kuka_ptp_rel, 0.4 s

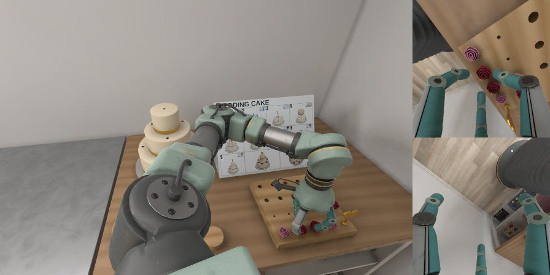R joints -17 130 29 110 -83 100 94, 385 -352 358, 0 0 -100, 0 100 0, 142, tips 0 -82 147, 71 41 147, -71 41 147. L joints 66 59 -71 118 -130 107 103, 413 265 86, -2 -14 -99, 18 97 -14, 50, tips 0 33 146, 29 -17 147, -29 -16 146. Torso joints 362. Base. Head 70 37. Camera 55 82 611, 27 75 -60, 94 -34 0

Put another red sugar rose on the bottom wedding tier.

L: PTP_REL {A1 -0.45, A2 -0.03, A3 -0.10, A4 -0.39, A5 -0.17, A6 -0.50, A7 -0.16}
L: GRIP(47.9)
L: SET_thumb({thumb_x 0.0, thumb_y -2.4, thumb_z 0.0})
L: SET_index({index_x -2.5, index_y 1.6, index_z -0.5})
L: SET_middle({middle_x 2.1, middle_y 1.0, middle_z 0.0})
